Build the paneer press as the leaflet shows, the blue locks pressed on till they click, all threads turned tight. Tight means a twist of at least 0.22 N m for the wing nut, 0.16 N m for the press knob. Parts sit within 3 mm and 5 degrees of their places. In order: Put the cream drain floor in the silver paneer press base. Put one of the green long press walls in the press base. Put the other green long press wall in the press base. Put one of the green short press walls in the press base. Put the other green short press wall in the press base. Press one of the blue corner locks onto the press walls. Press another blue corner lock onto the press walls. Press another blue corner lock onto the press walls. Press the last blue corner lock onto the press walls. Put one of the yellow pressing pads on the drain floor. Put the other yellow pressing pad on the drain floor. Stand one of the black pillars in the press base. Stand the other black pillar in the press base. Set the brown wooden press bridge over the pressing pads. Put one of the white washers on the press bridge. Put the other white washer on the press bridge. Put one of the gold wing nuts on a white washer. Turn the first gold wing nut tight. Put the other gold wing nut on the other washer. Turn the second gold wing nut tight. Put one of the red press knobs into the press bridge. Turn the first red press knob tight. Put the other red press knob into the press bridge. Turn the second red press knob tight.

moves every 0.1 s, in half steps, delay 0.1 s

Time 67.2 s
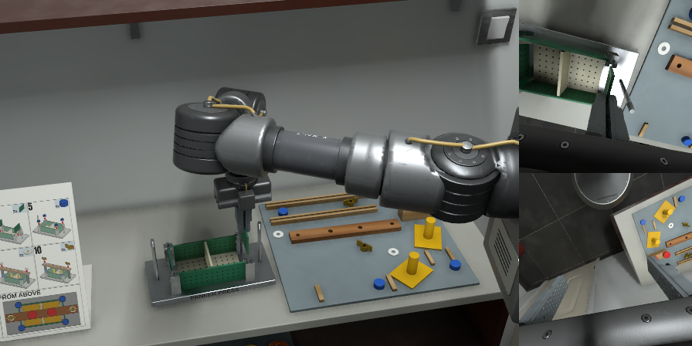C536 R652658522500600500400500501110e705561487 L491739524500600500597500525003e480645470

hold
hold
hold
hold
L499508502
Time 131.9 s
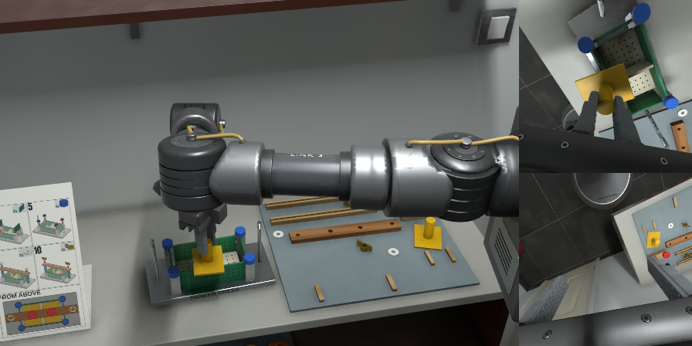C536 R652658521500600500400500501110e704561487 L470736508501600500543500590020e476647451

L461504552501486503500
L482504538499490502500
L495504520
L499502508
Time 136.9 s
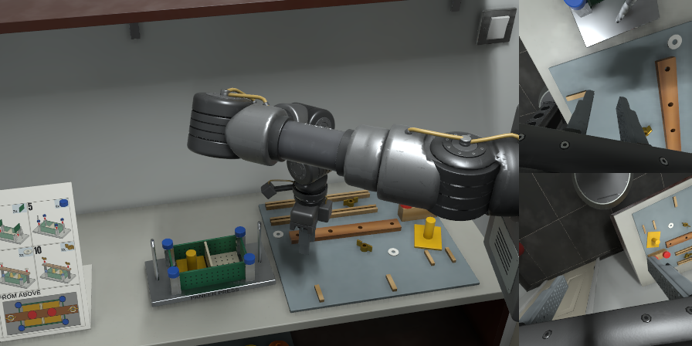C536 R652658521500600500400500501110e704561487 L528746520499600500534500594032e485648484

L629506549
L628504551
L628504551
L630504551e611508602
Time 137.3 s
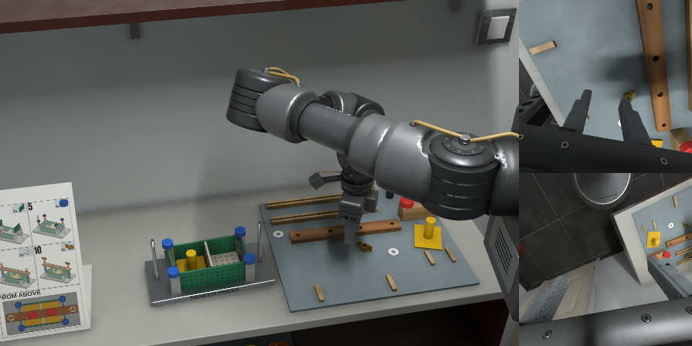C536 R652658522500600500400500501110e704561487 L552747529500600500534500594038e500650507

L630506553e618504594
L627506555
L627504555
L616502549
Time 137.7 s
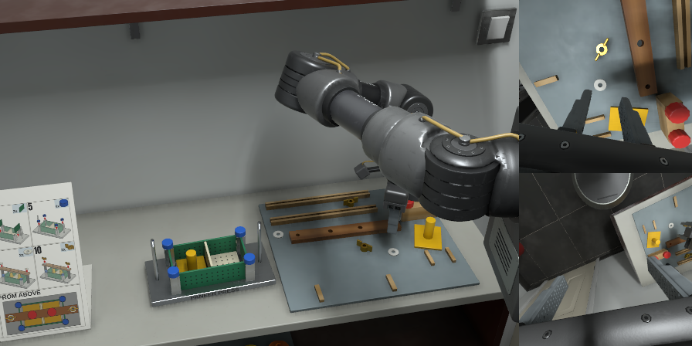C536 R652658522500600500400500501110e704561487 L580748541500600500533500594038e528652529

L600504541
L572504529500498500500
L548504521
L525502513
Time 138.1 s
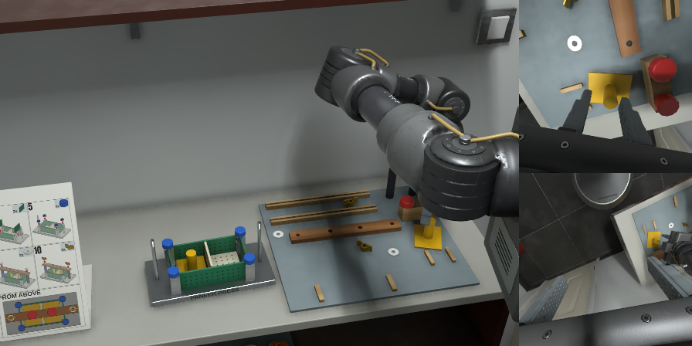C536 R653658522500600500400500501110e704561487 L595749547499600500533500594038e541653534

hold
hold
hold
hold
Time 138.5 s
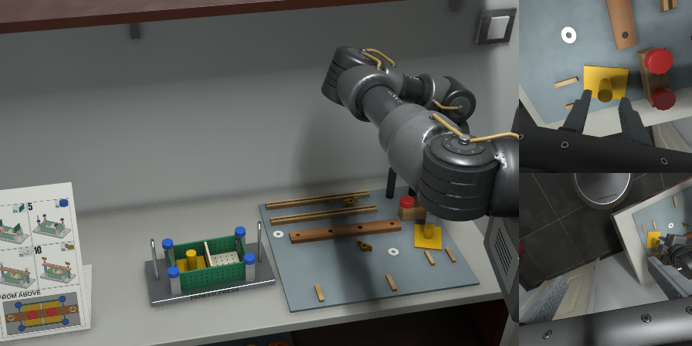C536 R652658522500600500400500501110e704561487 L597749548500600500533500595038e544654535

L501512498
L501526498
L501534498
L497530501
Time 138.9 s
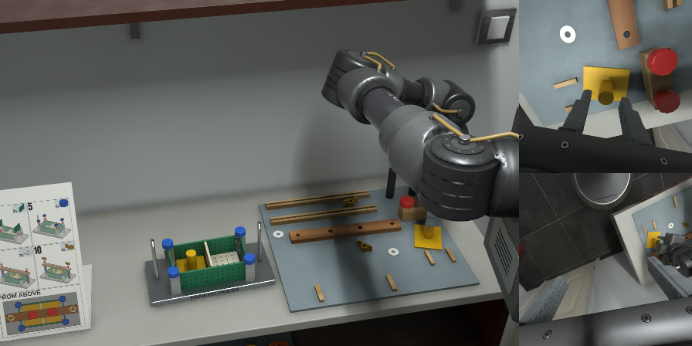C536 R652658521500600500400500501110e704561487 L597752548500600500533500595038e544655535

L498524499
L500516500
hold
hold
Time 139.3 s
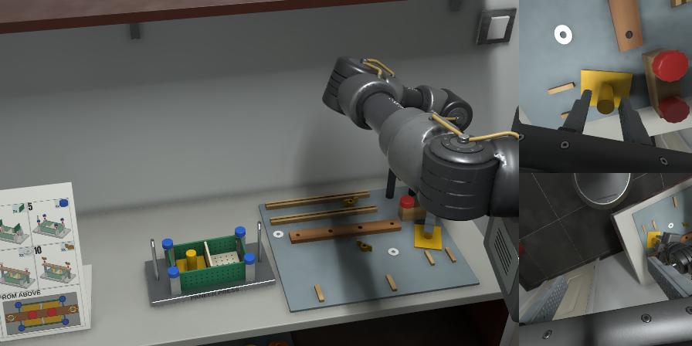C536 R652658522500600500400500501110e704561487 L597756548500600500533500595038e545659535

L500500500
L500500500500500500462
hold
hold
hold
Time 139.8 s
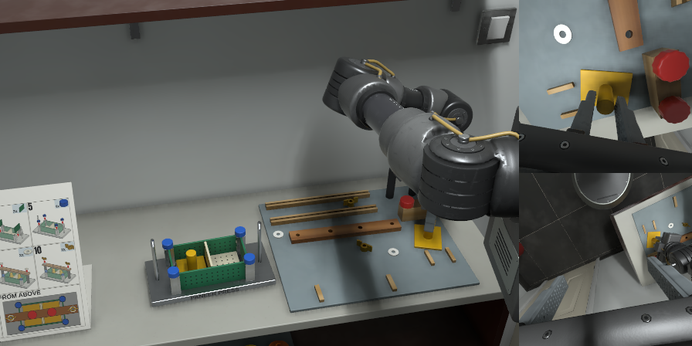C536 R652658522500600500400500501110e704561487 L597756548500600500533500595021e545659535

hold
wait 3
L500482500
L497466497e491470501
L484460490
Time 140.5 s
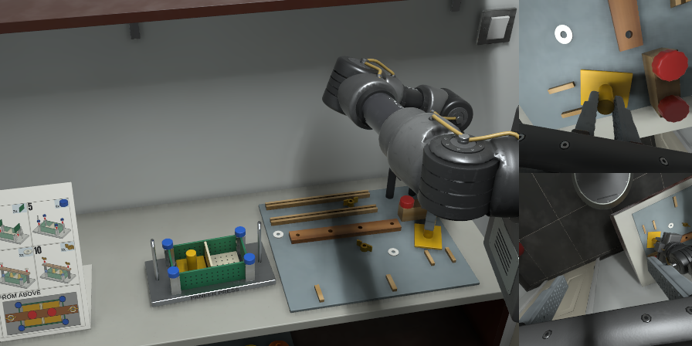C536 R652658522500600500400500501110e704561487 L597755548500600500533500595021e545659535

L467468480500496500500
L439476462500494500500
L412482448500490500500
L391490435500488500500
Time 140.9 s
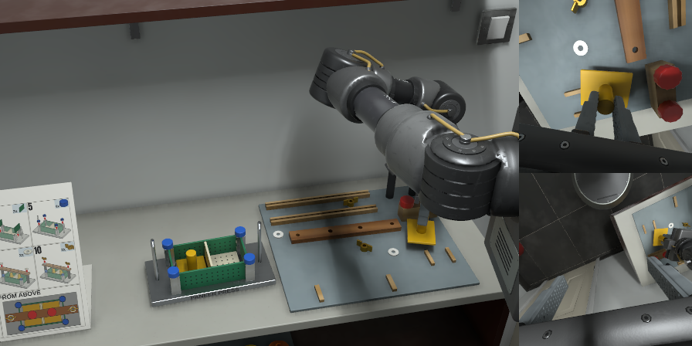C536 R653658522500600500400500501110e704561487 L589749543500600500530500595021e538654533

L382494430498488499500
L381496427498488499500e386492427
L381494429500488500500e387486417
L380490431500486500500
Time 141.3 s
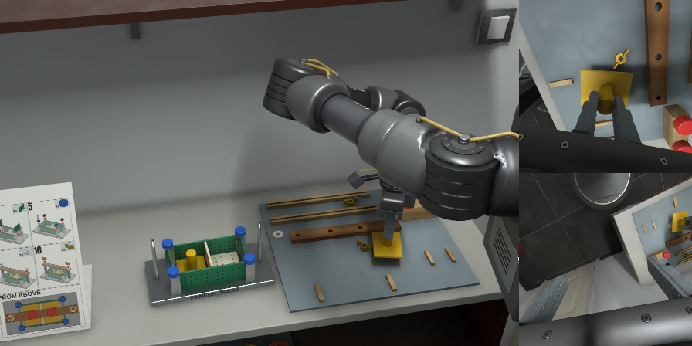C536 R652658522500600500400500501110e704561487 L567748530500600500522500597021e516653522

L377486432500488500500
L376480436499488502500
L374474437499488502500
L372468443499486502500
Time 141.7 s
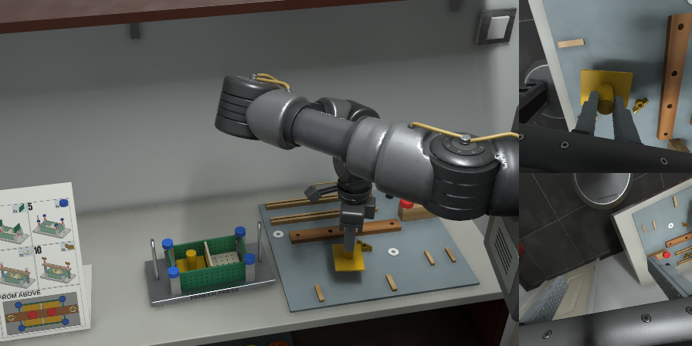C536 R652658522500600500400500501110e704561487 L544745518500600501514499599021e495650501

L370462449500486500500
L368460459500486500500
L366464466500488500500
L364476483499488502500
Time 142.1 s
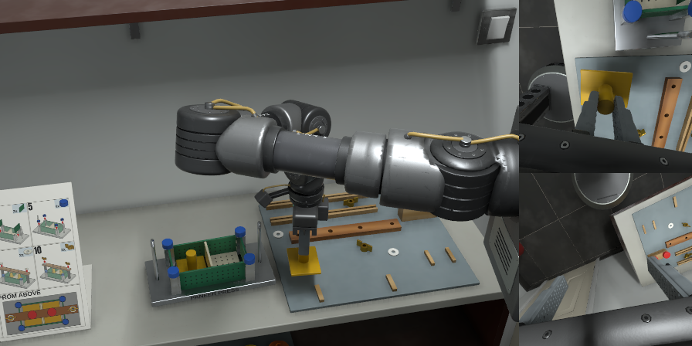C536 R652658521500600500400500501110e704561487 L519738508500600501506499600021e480647472

L363488499499488502500
L367498528499486502500
L377502549499486502500
L404502564499488502500
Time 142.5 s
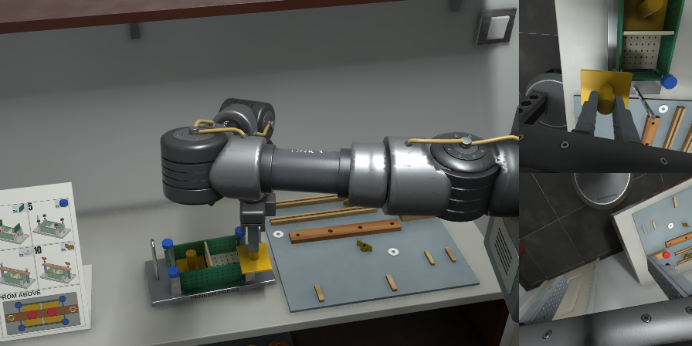C536 R652658521500600500400500501110e704561487 L494735509501600500497500600021e477647455

L431502565499492502500
L460504554e508492549
L478508539502496501500e506494538
L491506520
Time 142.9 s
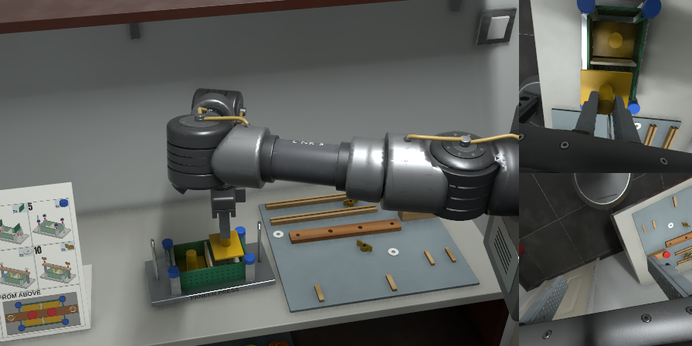C536 R652658522500600500400500501110e704561487 L481736520500600500492500600021e478646463

L497504508
hold
hold
hold
hold
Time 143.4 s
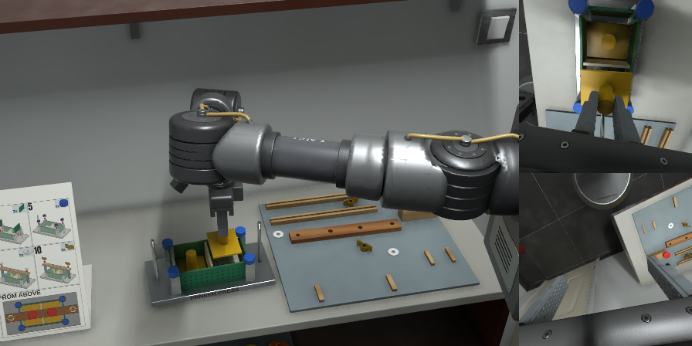C536 R652658522500600500400500501110e704560488 L480737522500600500491500600021e478646465

hold
hold
L503498499
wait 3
L500504500
L499508502500502500500
L500514500
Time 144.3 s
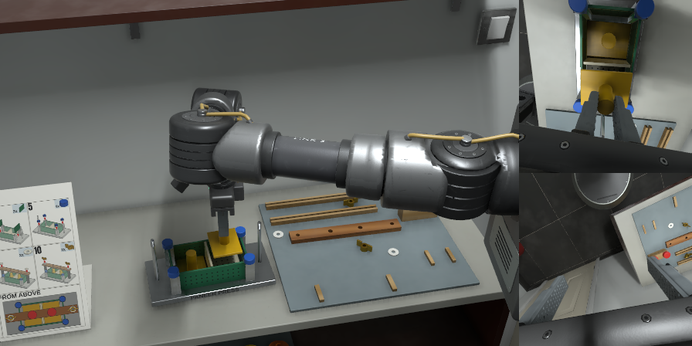C536 R652658522500600500400500501110e704560488 L481737522500600500491500600021e478646465

L500518500
L500528500
L500538500
L502546501
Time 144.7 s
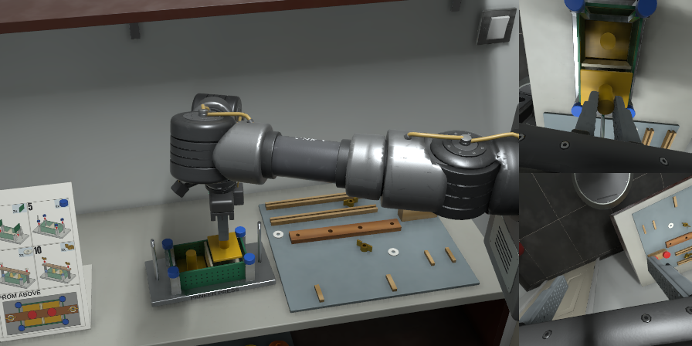C536 R652658522500600500400500501110e704560488 L480741522500600500492500600021e479647466

L502550501
L500546500
L500536500
L500524500
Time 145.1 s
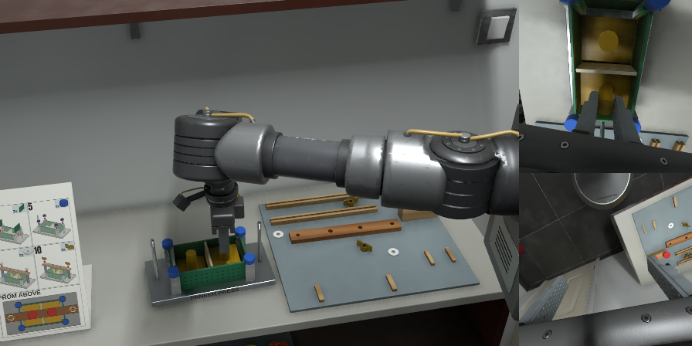C536 R652658522500600500400500501110e704560487 L480750522500600500492500600021e480649469

L501514498
hold
hold
L501502498500500500500
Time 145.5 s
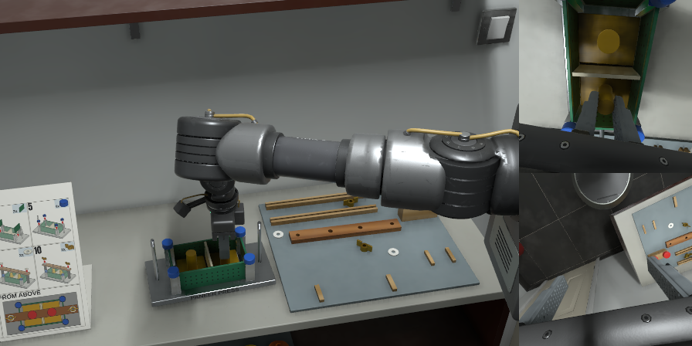C536 R652658521500600500400500501110e704560488 L480753522500600500492500600021e480650471

hold
hold
L500502500500500500512
hold
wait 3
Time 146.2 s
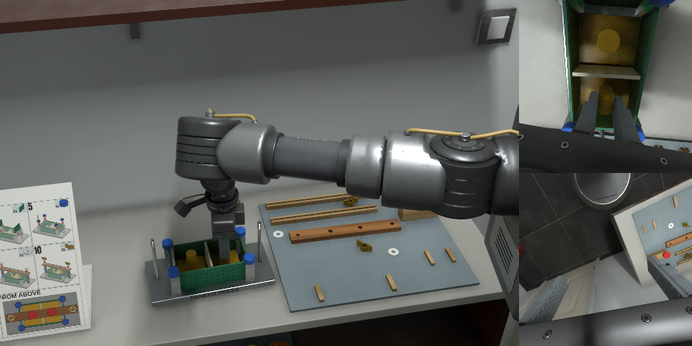C536 R652658521500600500400500501110e704560488 L480753522500600500492500600025e480650471

hold
L501492498
L501476498
L501464498
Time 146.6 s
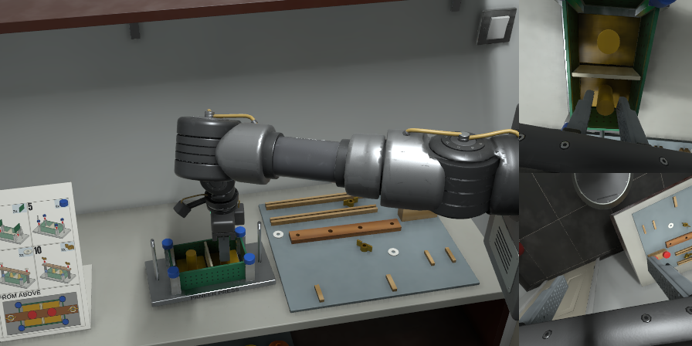C536 R652658522500600500400500501110e704560488 L480753522500600500492500600033e480650471

L502460501
L501468511
L498478529e505490523
L508488558e517490555
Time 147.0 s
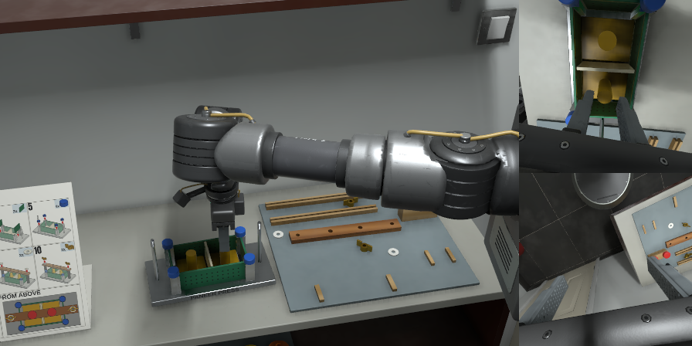C536 R652658521500600500400500501110e704560488 L480746523500600500492500600033e479648469

L525494587
L555496604500502500500
L582500607
L605502600500502500500
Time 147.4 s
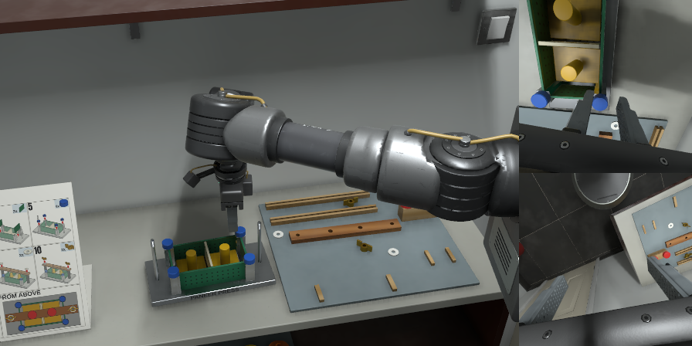C536 R652658522500600500400500501110e704561487 L487745539500600500493500600033e484647482

L617504591500502500500
L622506580500504500500
L627506573e567504587
L631504568500502500504
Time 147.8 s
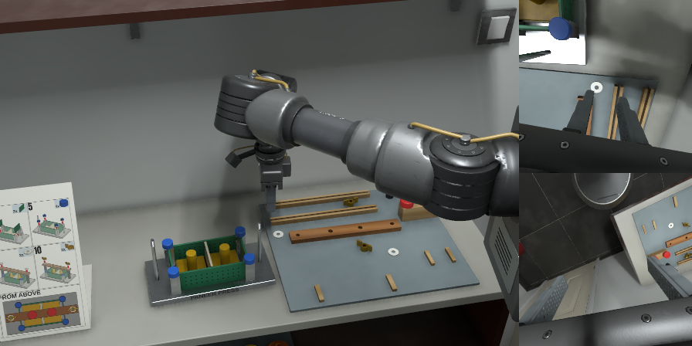C536 R652658522500600500400500501110e704561487 L508746556500600500494500600033e495649501

L631500567500502500500
L635496563
L634492559500502500500
L635486557502502501500
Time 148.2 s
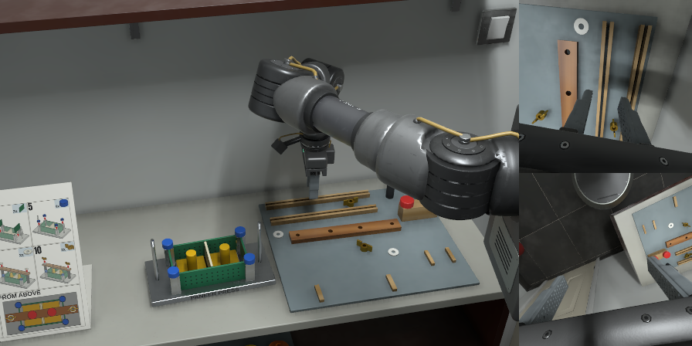C536 R652658522500600500400500501110e704561487 L537746570500600500496500600037e514651520

L635484555e602494567
L638482554500502500500
L638482554500504500500
L627484548
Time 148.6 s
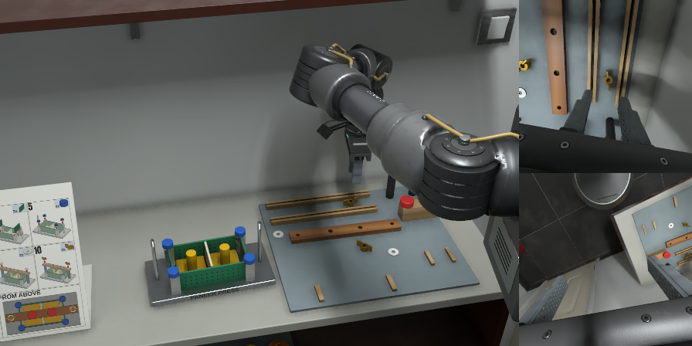C536 R652658522500600500400500501110e704561487 L559743579500600500497500600037e529650529

L606490541
L579496529
L552498520
L526500511
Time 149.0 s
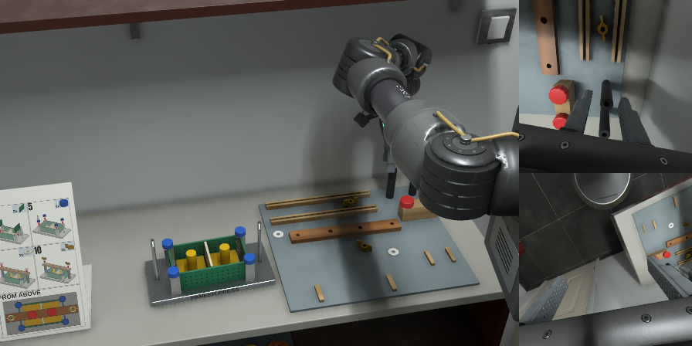C536 R653658522500600500400500501110e704561487 L579742586500600500498500600037e549651537

L511500506
hold
hold
hold
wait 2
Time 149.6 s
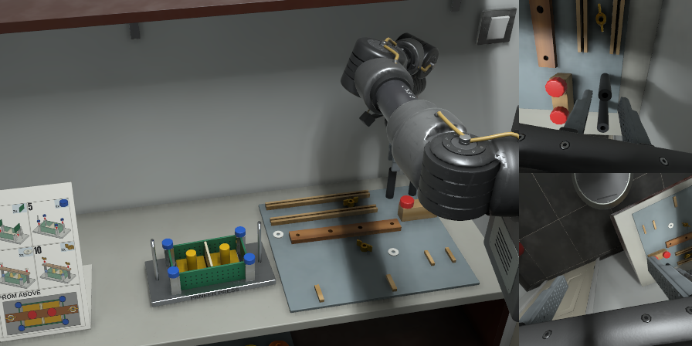C536 R652658522500600500400500501110e704561487 L581742587500600500498500600037e554651538

L498500499
L496500499
hold
hold
hold
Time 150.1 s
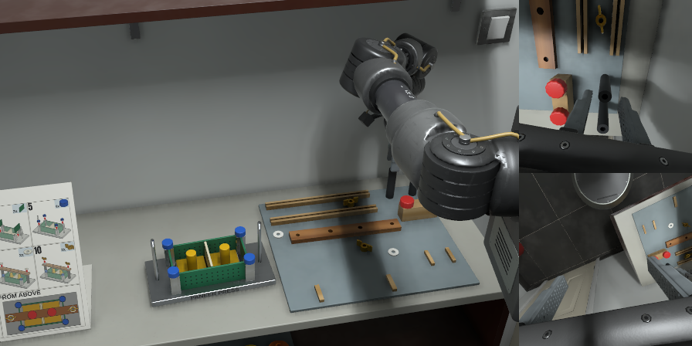C536 R652658522500600500400500501110e704561487 L580742587500600500498500600037e553651537

L503520499
L503540499
L501554498500502500500
L500550500
L500544500
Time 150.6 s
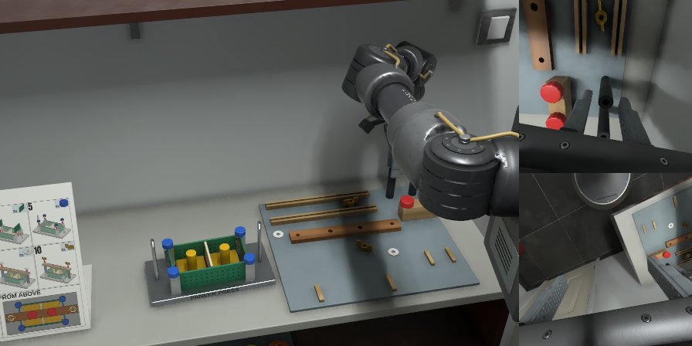C536 R652658521500600500400500501110e704561487 L581748587500600500498500600037e555655537

L500536500
L500526500
L500520500
L500512500
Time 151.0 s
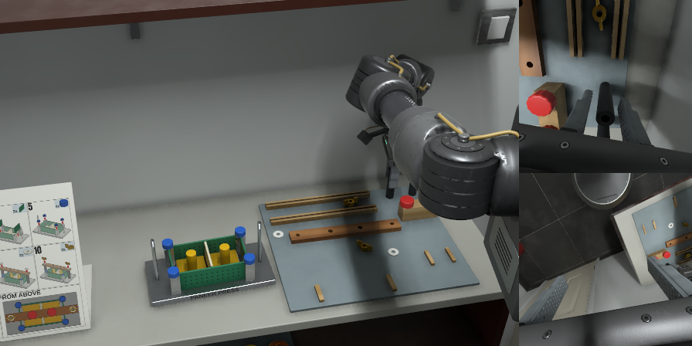C536 R652658522500600500400500501110e704561487 L581755587500600500499500600037e557660537

hold
hold
L501498498500500500464
hold
